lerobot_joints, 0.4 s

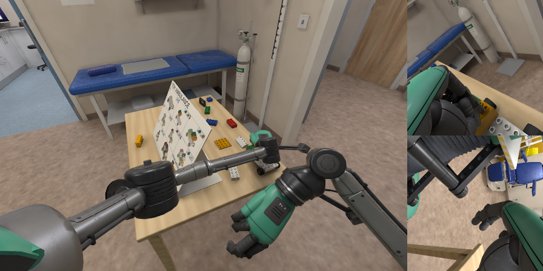R joints 41 25 -43 113 89 -99 -103, 329 19 144, 14 45 -88, -96 30 -1, 76, tips 15 1 124, 24 92 125, 6 92 125, -10 40 66, -21 39 60. L joints 65 4 -70 55 -1 -58 81, 703 -2 63, 35 -1 -94, -91 -23 -33, 0, tips 21 -44 80, 17 -50 125, 6 -44 75, -10 -40 66, -22 -39 60. Torso joints 235. Base. Head 20 32. Camera 141 31 558, 72 29 -62, 34 -94 -5
{"right_j1.pos": 41.1, "right_j2.pos": 24.6, "right_j3.pos": -43.4, "right_j4.pos": 113.0, "right_j5.pos": 88.5, "right_j6.pos": -98.7, "right_j7.pos": -103.1, "right_grip.pos": 79, "right_thumb_x.pos": 14.5, "right_thumb_y.pos": 1.1, "right_thumb_z.pos": 123.9, "right_index_x.pos": 23.8, "right_index_y.pos": 92.1, "right_index_z.pos": 125.2, "right_middle_x.pos": 6.1, "right_middle_y.pos": 91.7, "right_middle_z.pos": 125.2, "right_ring_x.pos": -9.5, "right_ring_y.pos": 40.1, "right_ring_z.pos": 66.2, "right_little_x.pos": -21.5, "right_little_y.pos": 39.3, "right_little_z.pos": 59.6, "left_j1.pos": 64.7, "left_j2.pos": 3.6, "left_j3.pos": -69.8, "left_j4.pos": 54.5, "left_j5.pos": -0.9, "left_j6.pos": -58.3, "left_j7.pos": 81.3, "left_grip.pos": 0, "left_thumb_x.pos": 20.9, "left_thumb_y.pos": -44.1, "left_thumb_z.pos": 80.3, "left_index_x.pos": 16.9, "left_index_y.pos": -50.3, "left_index_z.pos": 125.3, "left_middle_x.pos": 6.1, "left_middle_y.pos": -43.9, "left_middle_z.pos": 74.8, "left_ring_x.pos": -9.9, "left_ring_y.pos": -39.9, "left_ring_z.pos": 66.4, "left_little_x.pos": -22.3, "left_little_y.pos": -38.7, "left_little_z.pos": 60.0, "t1.pos": 235.1, "forward.pos": 0.0, "left.pos": 0.0, "turn_left.pos": 0.0, "pan.pos": 20.0, "tilt.pos": 31.5}

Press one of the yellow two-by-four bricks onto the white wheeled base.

{"right_j1.pos": 41.1, "right_j2.pos": 24.6, "right_j3.pos": -43.3, "right_j4.pos": 113.1, "right_j5.pos": 88.6, "right_j6.pos": -98.8, "right_j7.pos": -103.0, "right_grip.pos": 79, "right_thumb_x.pos": 14.6, "right_thumb_y.pos": 1.2, "right_thumb_z.pos": 123.9, "right_index_x.pos": 23.9, "right_index_y.pos": 92.3, "right_index_z.pos": 125.2, "right_middle_x.pos": 6.1, "right_middle_y.pos": 92.4, "right_middle_z.pos": 125.1, "right_ring_x.pos": -9.5, "right_ring_y.pos": 40.1, "right_ring_z.pos": 66.4, "right_little_x.pos": -21.4, "right_little_y.pos": 39.6, "right_little_z.pos": 58.9, "left_j1.pos": 65.8, "left_j2.pos": 4.9, "left_j3.pos": -69.1, "left_j4.pos": 57.9, "left_j5.pos": 1.4, "left_j6.pos": -61.1, "left_j7.pos": 79.2, "left_grip.pos": 0, "left_thumb_x.pos": 21.1, "left_thumb_y.pos": -44.2, "left_thumb_z.pos": 80.1, "left_index_x.pos": 17.9, "left_index_y.pos": -45.1, "left_index_z.pos": 123.6, "left_middle_x.pos": 6.6, "left_middle_y.pos": -43.6, "left_middle_z.pos": 74.9, "left_ring_x.pos": -9.9, "left_ring_y.pos": -39.9, "left_ring_z.pos": 66.3, "left_little_x.pos": -22.1, "left_little_y.pos": -38.2, "left_little_z.pos": 60.3, "t1.pos": 234.8, "forward.pos": 0.1, "left.pos": -0.1, "turn_left.pos": 0.0, "pan.pos": 19.9, "tilt.pos": 31.6}
